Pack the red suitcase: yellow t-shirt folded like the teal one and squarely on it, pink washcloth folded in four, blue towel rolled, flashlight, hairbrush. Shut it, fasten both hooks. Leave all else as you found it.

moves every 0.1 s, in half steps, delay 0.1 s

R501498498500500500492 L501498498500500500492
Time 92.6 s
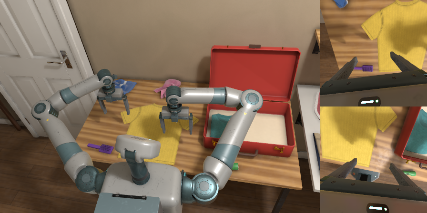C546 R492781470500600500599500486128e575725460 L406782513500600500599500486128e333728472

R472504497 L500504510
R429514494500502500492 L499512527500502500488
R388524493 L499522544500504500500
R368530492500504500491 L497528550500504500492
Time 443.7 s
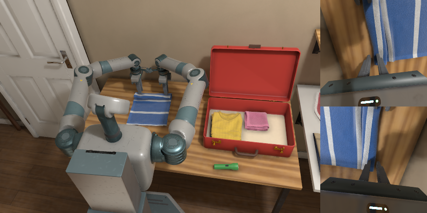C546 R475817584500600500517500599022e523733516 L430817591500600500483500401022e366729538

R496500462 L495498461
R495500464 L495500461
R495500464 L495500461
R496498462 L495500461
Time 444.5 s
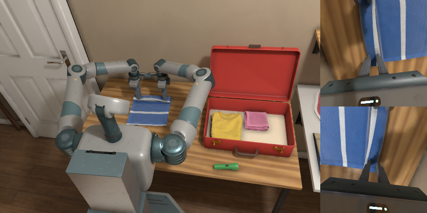C546 R473818573500600501517499599022e531731512 L428817579500600500483500401022e358725537

R499498494 L499498494
hold
hold
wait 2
R500488497497500500503 L498488499497500500500
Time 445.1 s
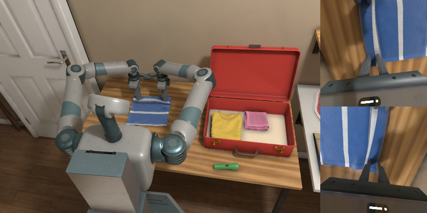C546 R473818571500600500517500599022e532731512 L428817578500600500483500401022e357725537

R500478497494500501504e485490506 L500478500494500501504
R500474500492500501500 L500474503490500503500
R499478502488500503504 L501478506488500503504
R501488506480500503500 L502488511480500503500
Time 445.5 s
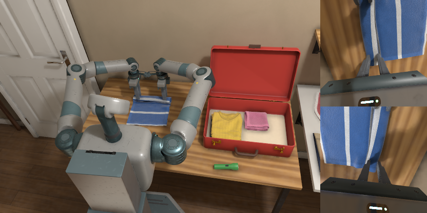C546 R473815571500600497517503598030e531729512 L428815578499600496483496402030e358725537

R503494510475500503503 L503494520475500503503
R502498511472500504500 L503498525472500504500
R502500511472500504500 L505502524474500505500
R499506504476500505500 L504506515476500505500
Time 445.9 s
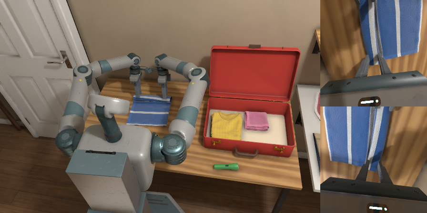C546 R473814573497598483517517597033e525732515 L428814582497598482483482403033e366729538

R500512500482500504500 L501512506482500504500
R500522497489500502500 L500522497
R498528496494500501500 L499528494494500501500e528526499
R498522496497500500500 L498524493
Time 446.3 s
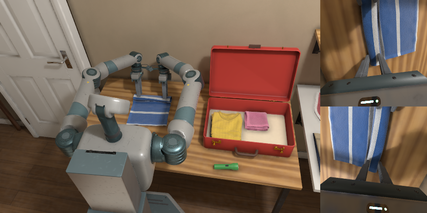C546 R473817574495596472516528595033e517737518 L429816583495596472484472405033e376735539

R500512497
hold
hold
hold
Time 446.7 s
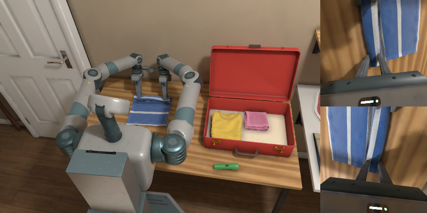C546 R473819574495596472516529594033e516739518 L429819583495596471484471406033e377736539

hold
R499502494 L500502497
R499506494 L499508494
R499508494 L498512493
R501506496 L499514492
R501504496 L499508494
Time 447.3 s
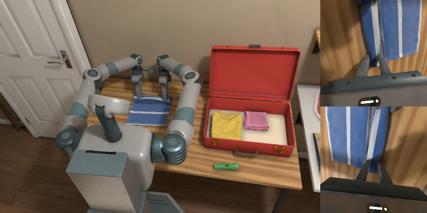C546 R473820573495596472516529594033e516740518 L429820582495596471484471406033e377737539

L501502496
L500500497499500502500
hold
hold
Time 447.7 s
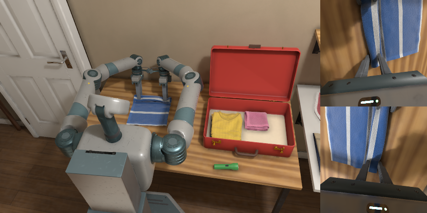C546 R473820573495596472516529594033e516740518 L429821582495596471484471406033e377737539

hold
R500500497500500500494 L501502496500500500494
R499500494 L499502494
R499500492500500500490 L499502492500500500488
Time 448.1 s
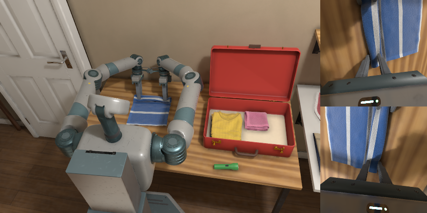C546 R473820573495596472516529594027e516740518 L429821582495596471484471406027e377738539

R499500492 L497500490
R500500490500500500490 L497498490500500500493
R500500490 L497500490
R500502490498500499495 L497502490500500500495
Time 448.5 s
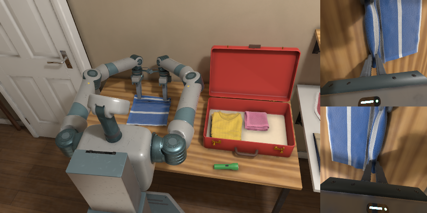C546 R473820572495596472516529594014e517740518 L429821581495596471484471406014e376737539

R500500490 L497500490
R500502490498500499495 L496502489500500500495
R500502490500500500495 L496502489500500500495
R500502490 L496502489
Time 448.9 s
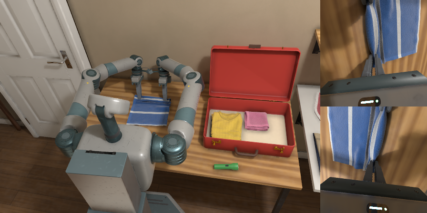C546 R472820571495596471516529594007e518740517 L429820580495596471484471406009e375737539

R500500493
hold
hold
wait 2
R502492501511500496500 L498492499510500500500
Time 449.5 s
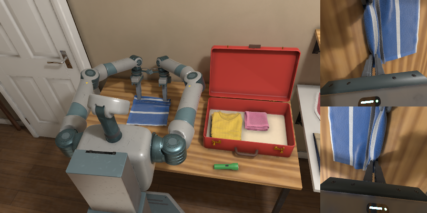C546 R472820570495596471516529594007e519740517 L428820580495596471484471406009e373736539

R502484507522500494500 L497482500521500499500
R503474510530500493500 L499472502531500496500
R504470511534500495500 L499466502534500495500
R503468512534500495500 L502464501532500494500
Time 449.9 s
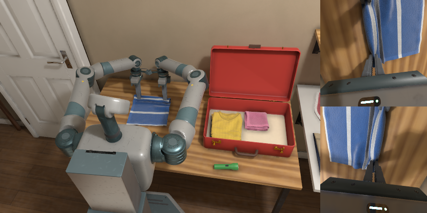C546 R473818572498598483517518597007e523736516 L428818580496598483483482403009e368732539

R503470512532500494500 L500466503532500494500
R501478508524500495500
L500486500512500497500
hold
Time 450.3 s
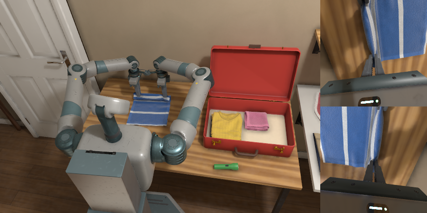C546 R473813574501600499517501599006e530730513 L428813580499600499483498401009e359725537

hold
hold
hold
hold
R501498498511500498500 L498498496513500500500e492486497
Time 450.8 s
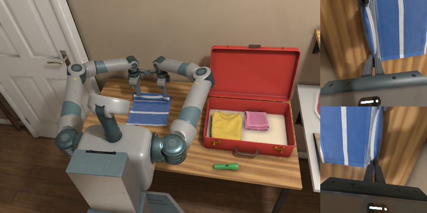C546 R473813574501600500517500599006e530730513 L429813581500600499483499401009e359724537

R502498497524500495500 L498498496525500497500
R502496494532500494500e530476483 L498496493534500495500
R498496489535500494500 L499496492535500494500
R497496490535500494500 L499496492535500494500
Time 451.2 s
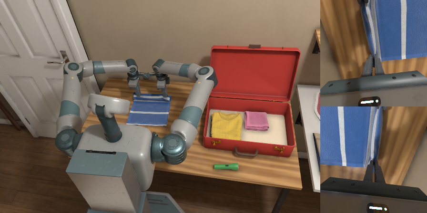C546 R473813573503599512517488598006e533728511 L428813580501599512483512402009e355721536

R499498492538500493500 L498498493536500492500
R499498492538500493500 L499498492538500493500
R498498489538498493500 L498498489538500493500e483482492
R498500486535498494500 L497498488538500493500
